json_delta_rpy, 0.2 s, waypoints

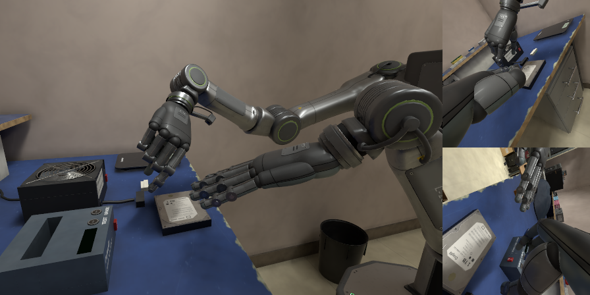R 903 -115 852, 57 3 -82, -5 100 0, 46, tips 18 12 148, 18 99 149, 7 52 89, -12 48 79, -26 47 71. L 723 51 821, 9 -14 -99, -81 57 -16, 53, tips 65 -109 81, 41 -173 112, 7 -187 116, -27 -175 112, -58 -146 99. Camera 920 376 1049, -31 -91 -27, -95 32 2

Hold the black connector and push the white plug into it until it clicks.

{"right": {"position": {"x": 0.0, "y": -0.1, "z": -25.9}, "rotation": {"roll": 0.1, "pitch": 0.0, "yaw": -0.1}, "thumb": {"thumb_x": -0.8, "thumb_y": -0.4, "thumb_z": -0.1}, "index": {"index_x": 0.0, "index_y": -0.3, "index_z": 0.0}, "middle": {"middle_x": 0.5, "middle_y": 0.0, "middle_z": -0.1}, "ring": {"ring_x": 0.2, "ring_y": 0.0, "ring_z": 0.3}, "little": {"little_x": 0.6, "little_y": 0.0, "little_z": -0.7}}, "left": {"position": {"x": 0.1, "y": 0.4, "z": -26.1}, "thumb": {"thumb_x": 2.6, "thumb_y": 0.1, "thumb_z": 1.0}, "index": {"index_x": 0.0, "index_y": -1.0, "index_z": -0.8}, "middle": {"middle_x": 0.0, "middle_y": -0.1, "middle_z": -0.1}, "ring": {"ring_x": 0.0, "ring_y": -0.4, "ring_z": -0.7}, "little": {"little_x": -0.2, "little_y": -0.5, "little_z": -1.2}}}
